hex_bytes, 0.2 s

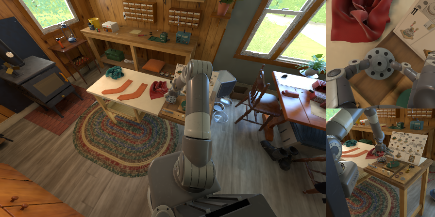R 85 835 811, -14 89 43, 95 -1 32, 51, tips 0 -38 160, 30 123 158, 0 36 163, -30 124 157. Base. Camera 894, 0 79 61, 100 0 0

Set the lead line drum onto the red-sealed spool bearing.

7A87F8892800800800B458008287F28007D48238007BE7F68007D7822800800800
